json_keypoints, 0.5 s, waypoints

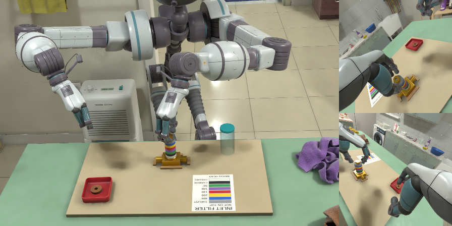R 734 -469 201, -3 23 -97, 98 18 1, 30, tips 24 24 133, 25 93 135, 8 54 93. L 806 -192 146, -2 0 -100, -81 58 1, 37, tips 22 -29 153, 34 -86 154, 9 -87 154. Camera 2145 -396 1103, -83 13 -54, 20 98 -8
{"right": {"points": [738.1, -495.5, 318.2, 709.8, -472.9, 201.2, 758.6, -464.1, 201.6], "thumb": [24.3, 23.7, 133.4], "index": [24.7, 93.1, 134.7], "middle": [8.2, 54.1, 93.0]}, "left": {"points": [807.7, -191.8, 265.9, 782.7, -174.9, 146.2, 829.1, -208.3, 145.5], "thumb": [21.5, -29.0, 153.3], "index": [34.0, -86.4, 154.3], "middle": [8.7, -86.7, 154.2]}}

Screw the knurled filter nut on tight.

{"right": {"points": [738.3, -495.8, 318.1, 709.9, -473.2, 201.1, 758.9, -464.4, 201.4], "index": [24.7, 93.1, 134.6], "middle": [8.0, 54.2, 92.3]}, "left": {"points": [806.1, -193.6, 266.4, 783.3, -203.2, 146.4, 828.7, -183.6, 146.4], "thumb": [21.6, -34.2, 152.8], "index": [33.0, -85.3, 154.3], "middle": [8.7, -84.3, 154.2]}}
